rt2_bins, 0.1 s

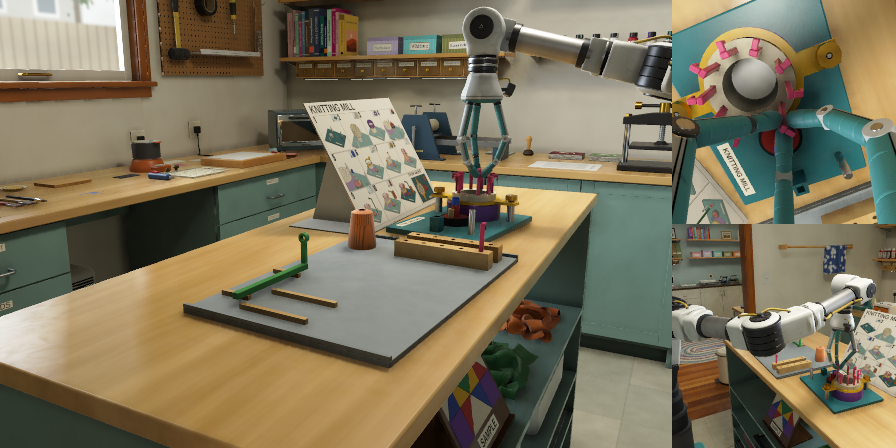R 511 -523 121, -2 3 -100, -43 90 3, 3, tips 0 -8 199, 7 4 199, -7 4 199. Camera 278 780 311, 39 -89 -23, -92 -40 -1

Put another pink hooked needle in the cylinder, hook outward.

0 128 128 126 128 128 128 255 128 128 128 128 128 128 128 128 128
